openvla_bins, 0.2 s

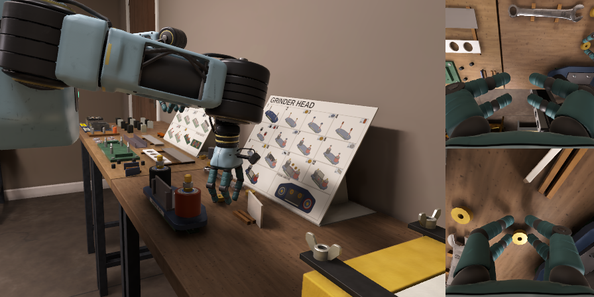R 8 123 898, -2 98 21, -53 17 -83, 16, tips 18 -16 131, 19 16 131, -19 20 132, -19 -20 132. L -152 -104 1061, -2 98 21, 48 19 -86, 24, tips 19 20 109, 19 -20 109, -19 -19 109, -19 20 109. Base. Camera 334, 3 -98 -21

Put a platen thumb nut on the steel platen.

126 115 124 128 114 125 38 128 128 128 128 128 128 128 127 127 128 129 127 128 128 128 128 128 128 55 128 128 128 128 128 128 128 128 128 128 128 128 128 128 128
